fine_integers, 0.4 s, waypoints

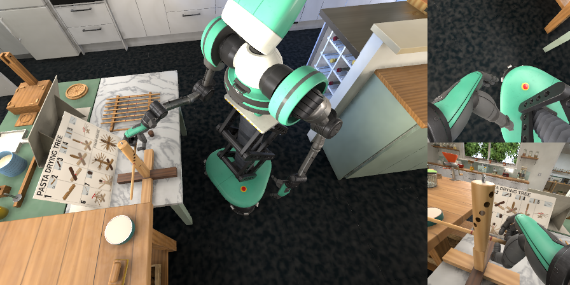R 568 -148 958, 43 34 -84, 85 -48 24, 11, tips 18 29 106, 18 65 108, 6 44 74, -10 40 65, -22 39 58. L -1 282 519, -5 -69 -72, -48 -62 62, 96, tips 15 12 123, 21 -106 124, 4 -106 125, -13 -107 122, -28 -104 102. Base. Camera 517 429 1718, -29 -44 -85, -81 59 -3
56833,-14787,95798,-24953,-15740,-8774,1103,1752,2851,10623,1795,6546,10791,635,4360,7364,-968,4028,6490,-2171,3897,5847,-66,28203,51950,23039,-6204,1755,9600,1507,1204,12307,2111,-10569,12422,397,-10623,12529,-1255,-10688,12155,-2813,-10440,10220,0,0,0

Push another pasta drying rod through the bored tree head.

55817,-15656,97773,-24954,-15741,-8777,1146,1720,2804,10718,1796,6552,10786,636,4362,7431,-968,4006,6586,-2155,3928,5869,-51,28146,51949,23024,-6202,1733,9600,1504,1195,12310,2112,-10563,12425,397,-10616,12531,-1257,-10692,12153,-2814,-10436,10223,-6,21,-5
